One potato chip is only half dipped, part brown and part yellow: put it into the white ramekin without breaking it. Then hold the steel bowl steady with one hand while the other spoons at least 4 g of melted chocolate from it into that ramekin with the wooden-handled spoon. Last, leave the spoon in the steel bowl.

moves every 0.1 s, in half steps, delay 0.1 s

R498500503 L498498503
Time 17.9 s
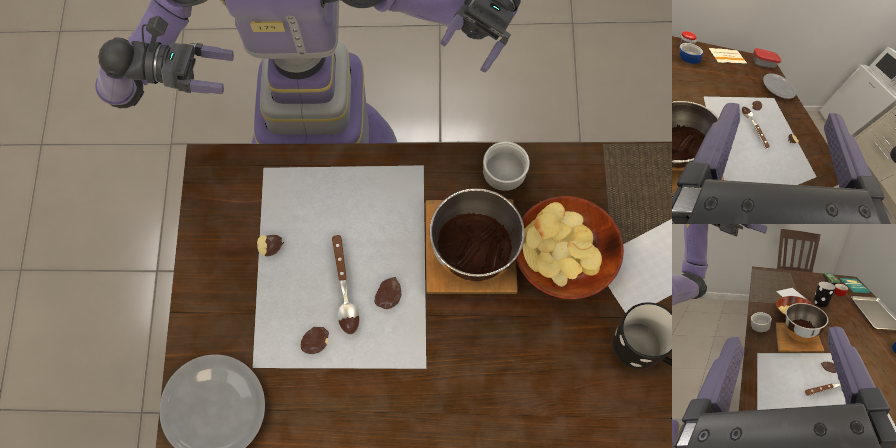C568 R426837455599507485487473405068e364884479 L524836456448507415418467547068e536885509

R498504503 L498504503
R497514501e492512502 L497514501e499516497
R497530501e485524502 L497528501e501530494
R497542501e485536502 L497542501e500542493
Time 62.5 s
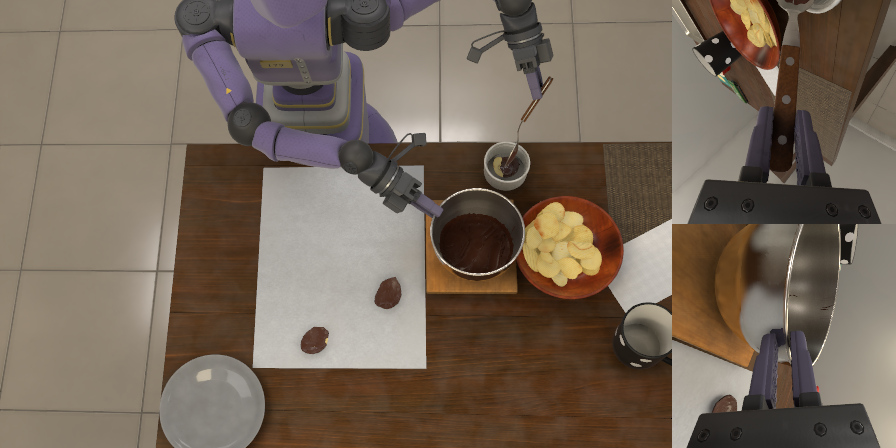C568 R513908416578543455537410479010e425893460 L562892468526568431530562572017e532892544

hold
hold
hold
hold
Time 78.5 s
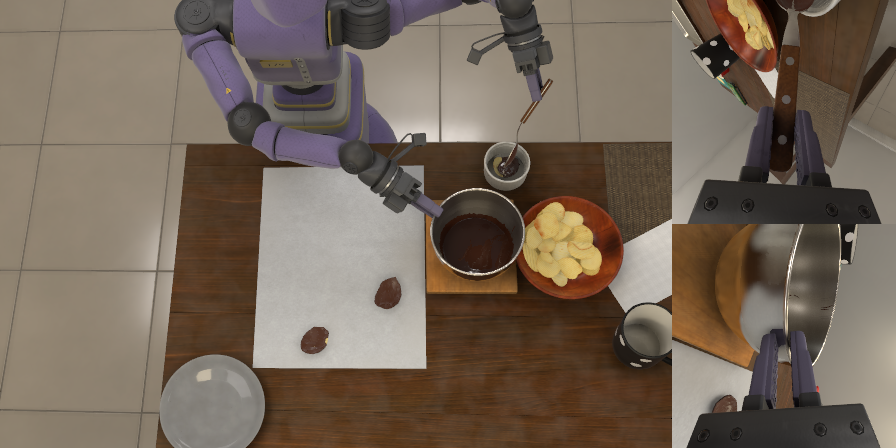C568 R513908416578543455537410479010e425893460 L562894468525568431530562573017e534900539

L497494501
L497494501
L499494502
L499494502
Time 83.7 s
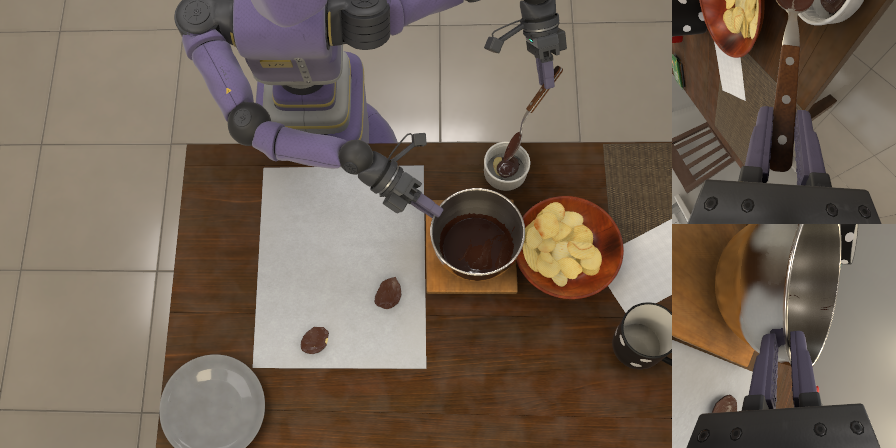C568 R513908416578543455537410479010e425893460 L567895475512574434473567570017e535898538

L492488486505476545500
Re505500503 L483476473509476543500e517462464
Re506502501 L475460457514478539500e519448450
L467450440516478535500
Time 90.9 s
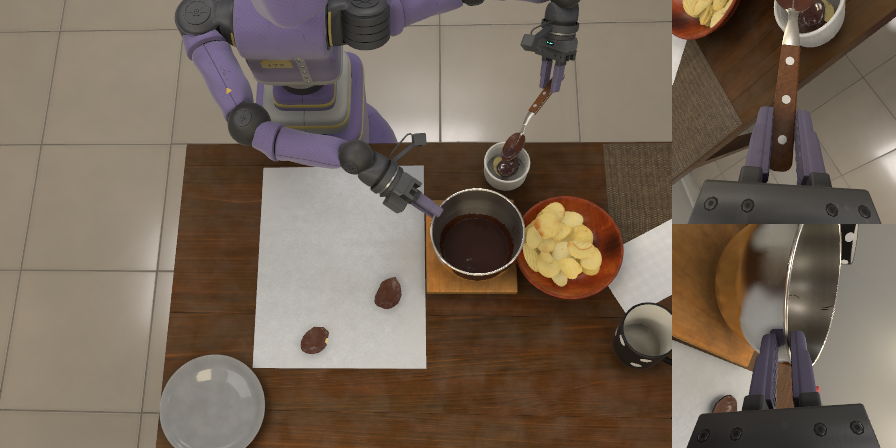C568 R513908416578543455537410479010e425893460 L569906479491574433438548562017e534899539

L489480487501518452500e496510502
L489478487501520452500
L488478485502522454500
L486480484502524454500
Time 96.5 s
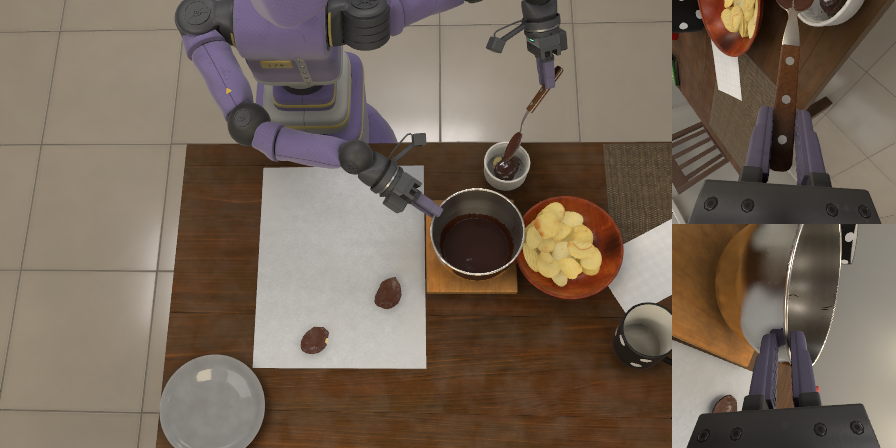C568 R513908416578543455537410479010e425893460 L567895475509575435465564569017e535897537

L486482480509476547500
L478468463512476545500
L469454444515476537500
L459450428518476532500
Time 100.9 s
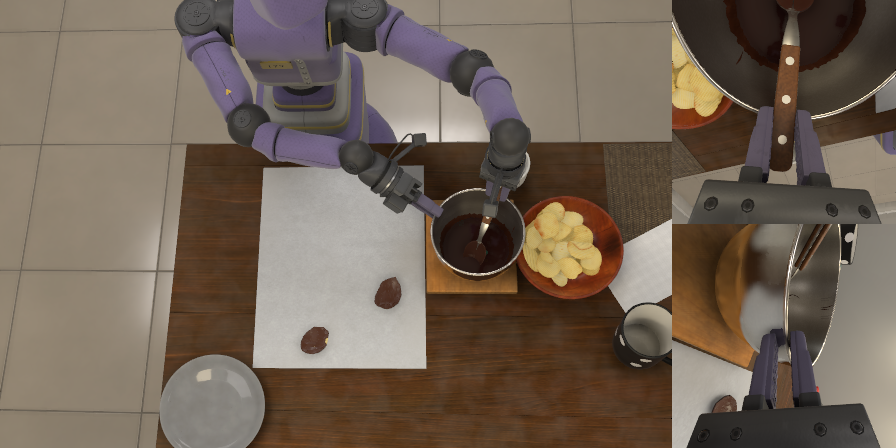C568 R514908416578543455537410479010e425893460 L540904423494599487410501544017e531883478

hold
hold
R498504503502500501524 L498498503500500500517
hold
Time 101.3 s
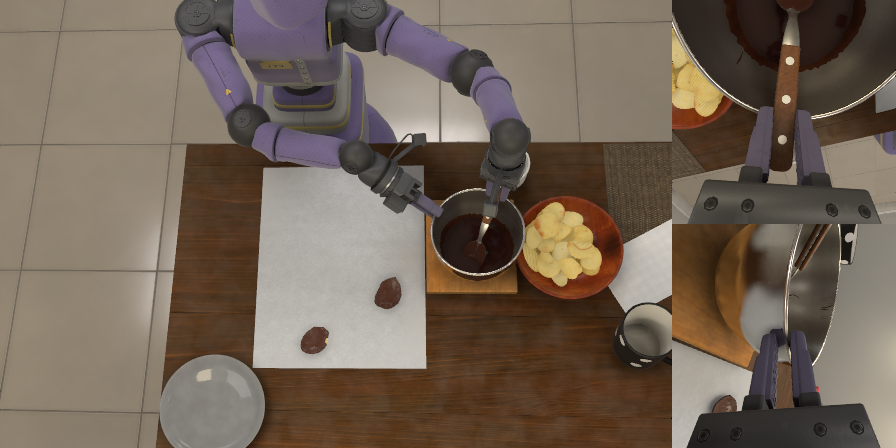C568 R514908416578543455537410479010e425893460 L540904423494599487410501544017e531883478

hold
hold
hold
R496498507
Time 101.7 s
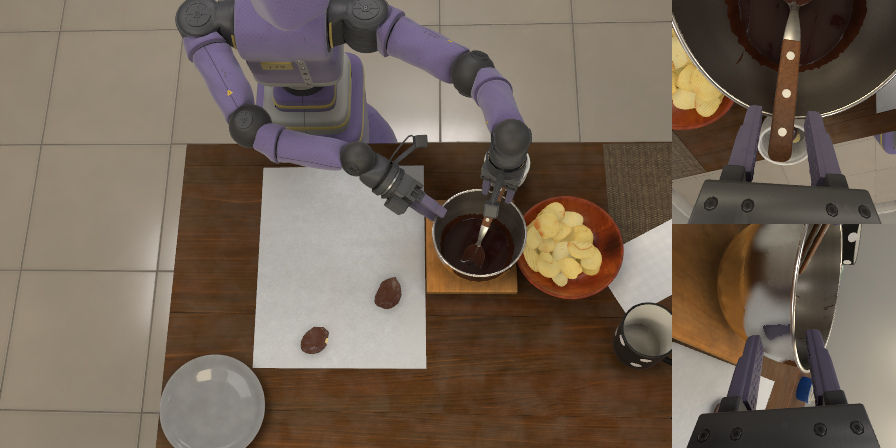C568 R514909416578544456538410478034e425893460 L540904423494599487410500544034e531883478

L498498503
L500490507
L502476513
L508462521499494502500
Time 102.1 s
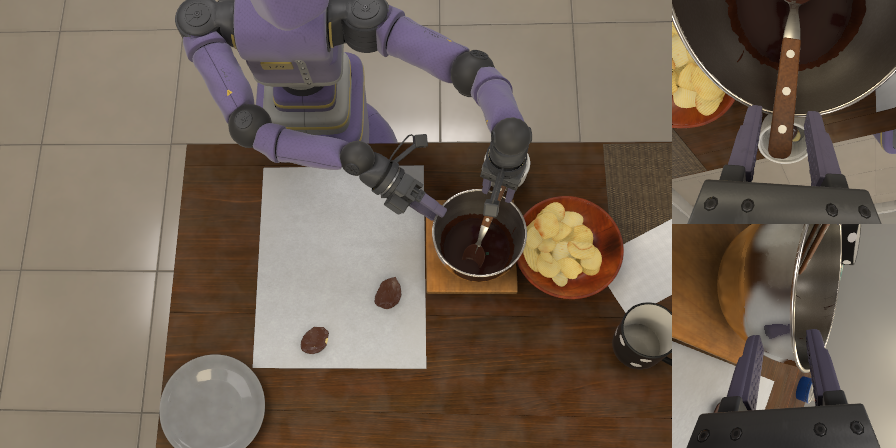C568 R514909416578544456538410478034e425893460 L541903424494599487410500544034e531883478

R494498506 L514456527497486501500
R487492511 L521466527496478500500
R476488516 L524480522494470499500e508486514
R464484520507508500500 L524488519494466499500e508496514
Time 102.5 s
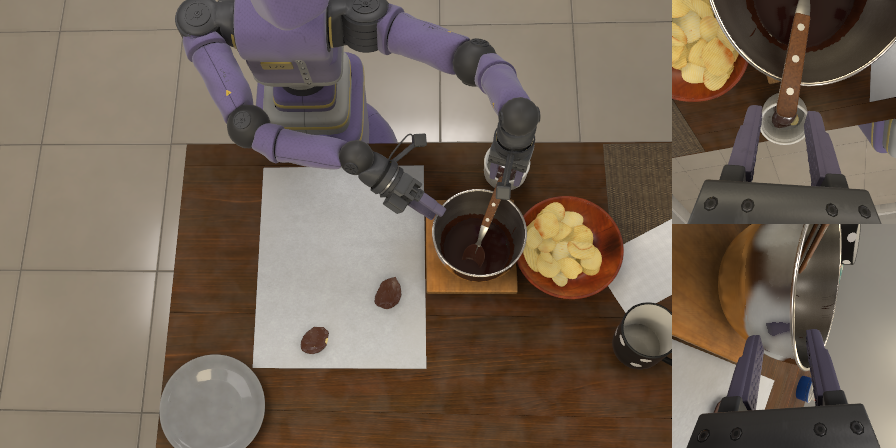C568 R512908417578544455538410478034e422893459 L545894429496599484405501532034e532877483

R457482525514516499500 L524490522494466499500e509498512
R461486521518522497500 L525488520494466499500
R472490516523526497500 L525488520494466499500
R476494513525526497500 L527490521494466499500
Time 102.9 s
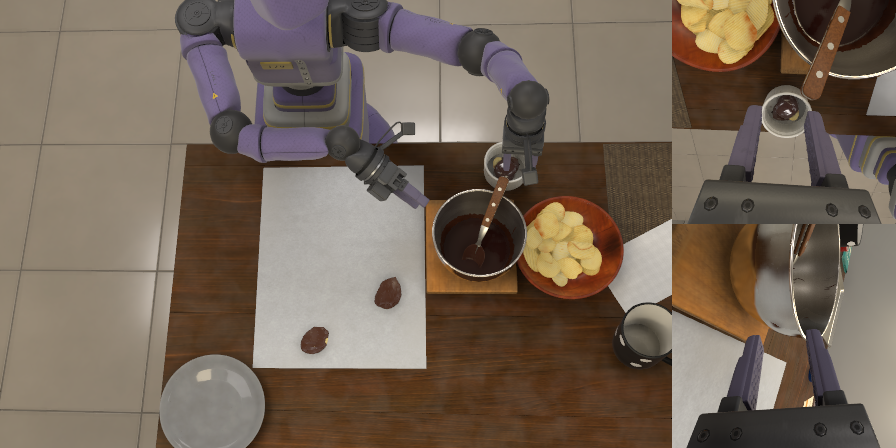C568 R505905421574547451534412466034e416892457 L551892432501598480400503509034e534877486

R476494513524526496500 L527490521496466500500
R476494513523526497500 L525490520497468498500
R475494515524526498500 L524490519495470497500
R475494515525528497500 L517492515496476500500
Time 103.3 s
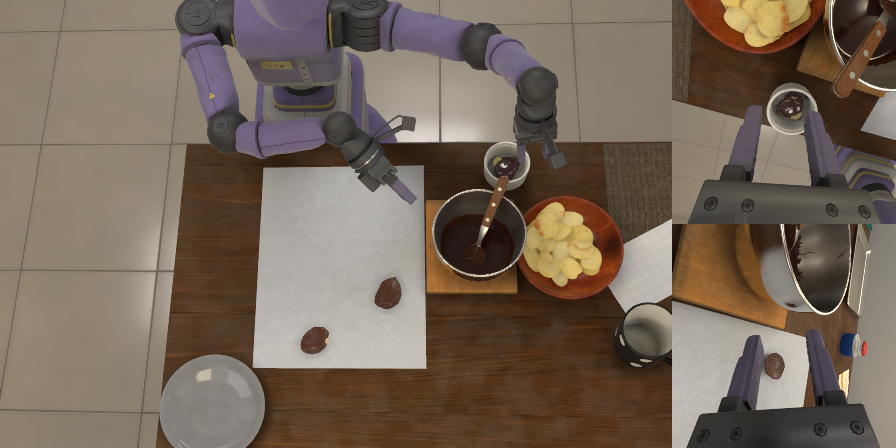C568 R500904423565555447522420445034e415891457 L557890436507597477402503483034e536877489

R476494513524528496500 L510494511497484501500
R476494513523526497500 L503496507498492499500
R475496515523526497500
R475494515523526497500
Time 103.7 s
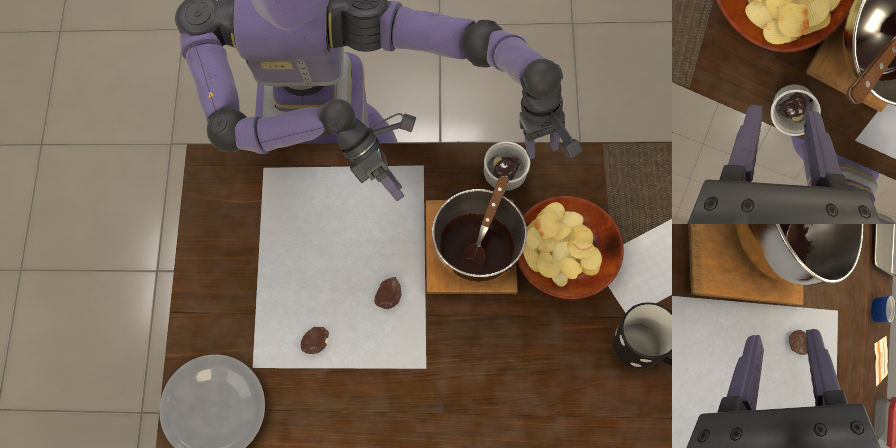C568 R495903426555564445507432427034e416890457 L561889438510596476405503470034e536877490

R476494513524526498500
R476494516524526498500
R477494514523526497500
R481496512518520497500
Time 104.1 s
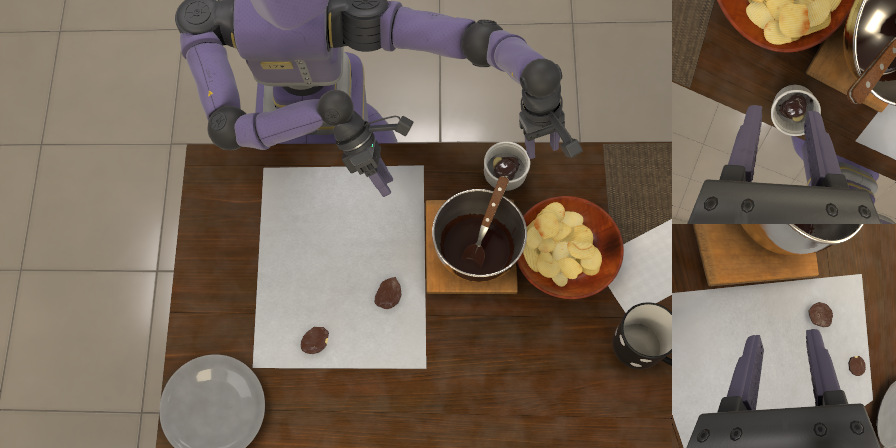C568 R489902429544574449487448415034e417888457 L561889438511596476405503470034e536877490

R486498508511514497500
R491498506
hold
hold
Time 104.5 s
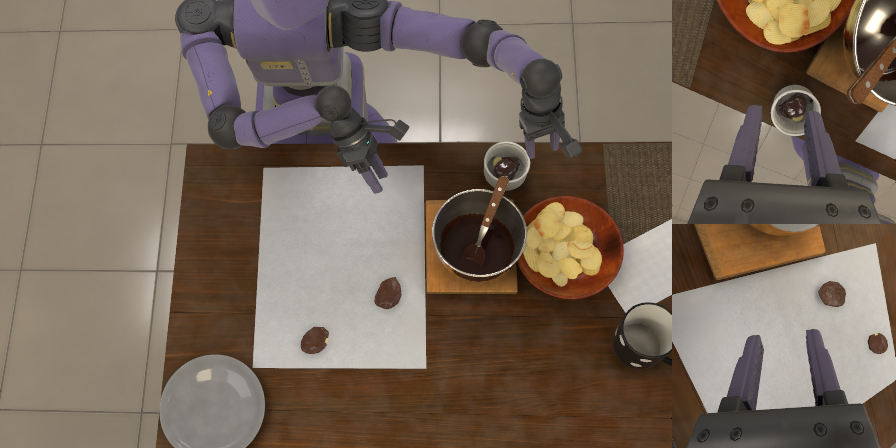C568 R487901430541577450479455413034e416887457 L561889438511596476405503470034e536877490

hold
R499498502500500500500
hold
L497498505
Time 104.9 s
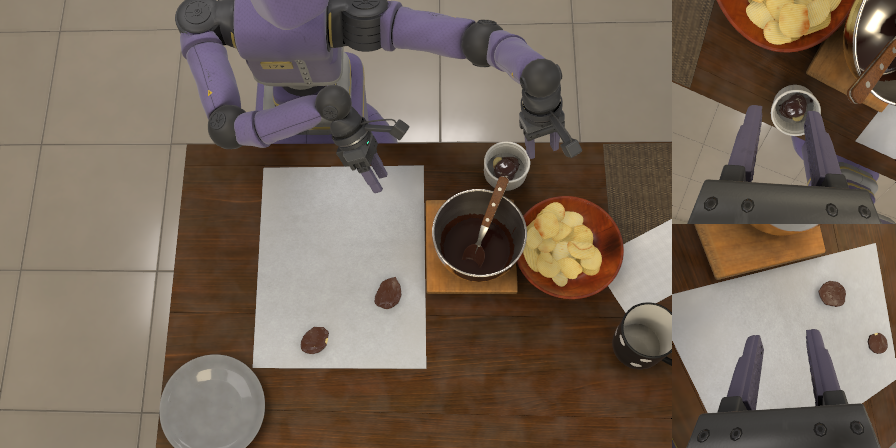C568 R487901430540577450479455413034e417887457 L561889438511596476405503470034e536877490

hold
L495498504
hold
hold
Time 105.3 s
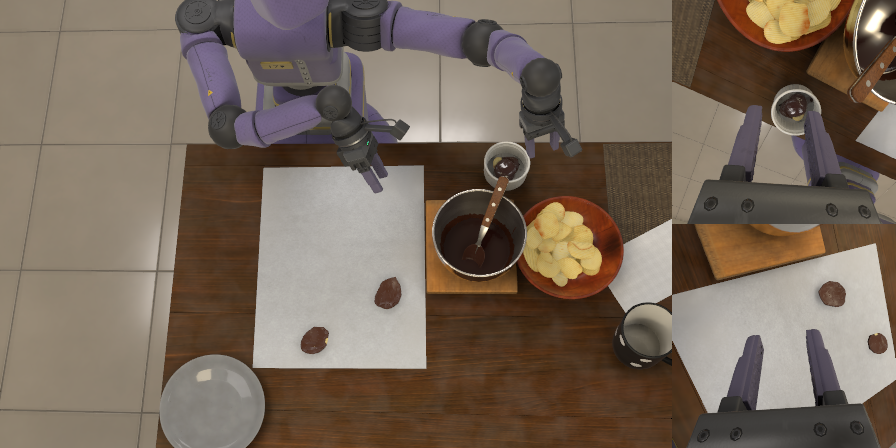C568 R487901430540577450479455413034e417887457 L561889438511596476405503470034e536877490

hold
hold
hold
hold
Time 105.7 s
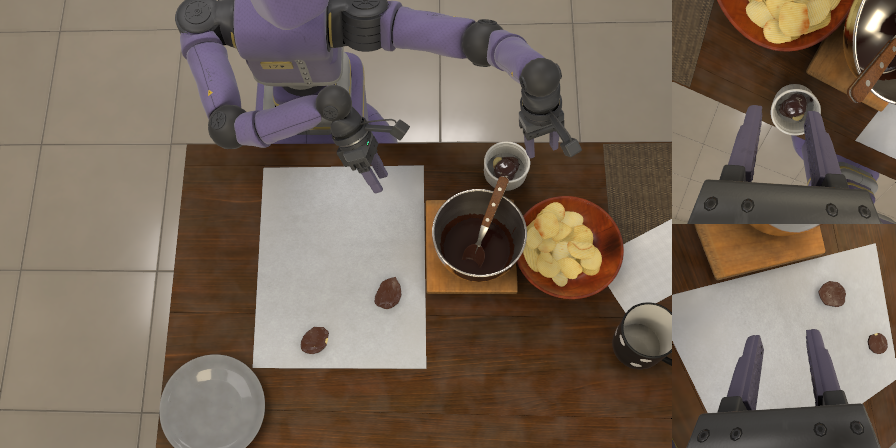C568 R487901430540577450479455413034e417887457 L560889438511596476405503470034e536877490

hold
hold
hold
hold
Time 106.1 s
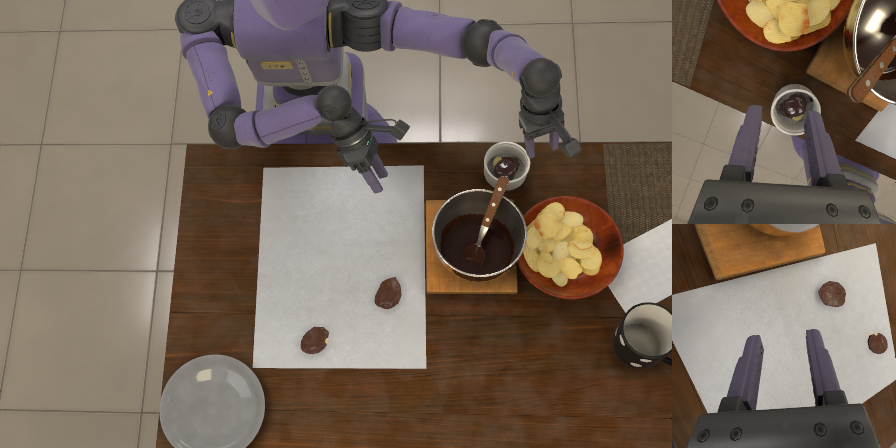C568 R487901430540577450479455413034e417887457 L560889438511596476405503470034e536877490

hold
hold
hold
hold
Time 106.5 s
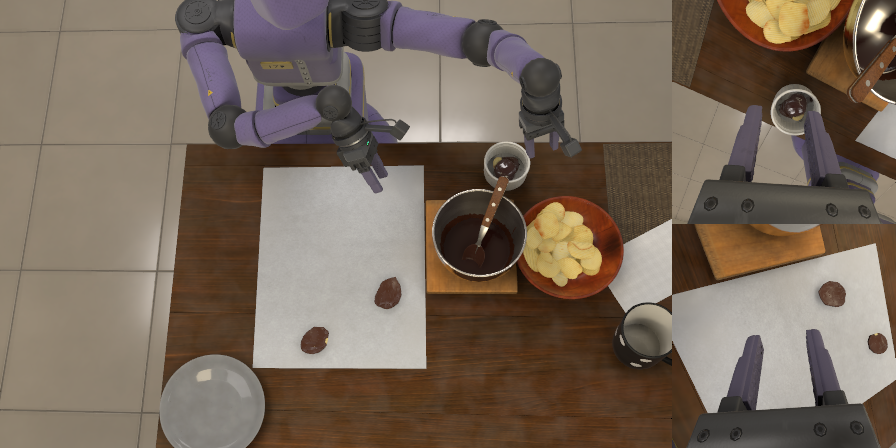C568 R487901430540577450479455413034e417887457 L560889438511596476405503470034e536877490

hold
hold
hold
hold
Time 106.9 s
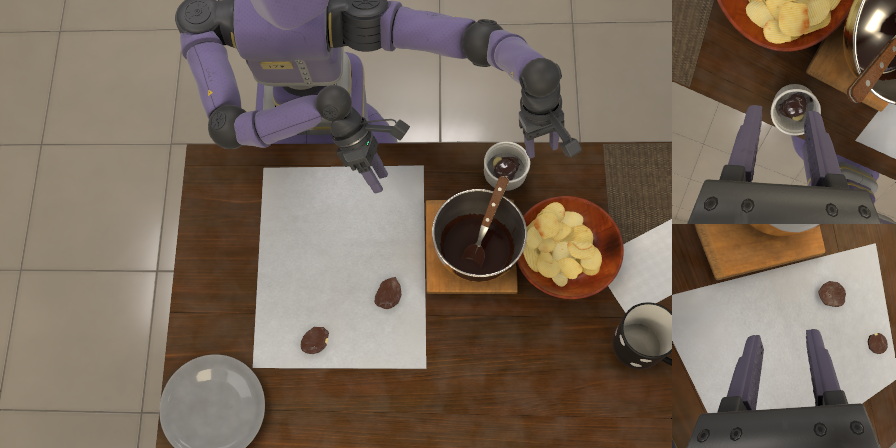C568 R487901430540577450479455413034e417887457 L560889438511596476405503470034e536877490

done
